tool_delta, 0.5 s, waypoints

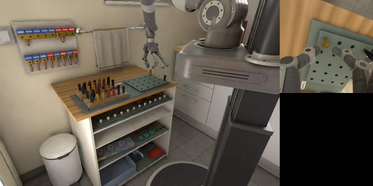R 86 382 1226, 4 100 -4, 79 -6 -61, 26, tips 0 -26 176, 30 125 157, 0 23 178, -30 124 157. Base. Camera 485, 0 45 89, 100 -1 0

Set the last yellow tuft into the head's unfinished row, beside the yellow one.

R501499508501501500501t500499499i500500500m500500500r500500500 B500500500
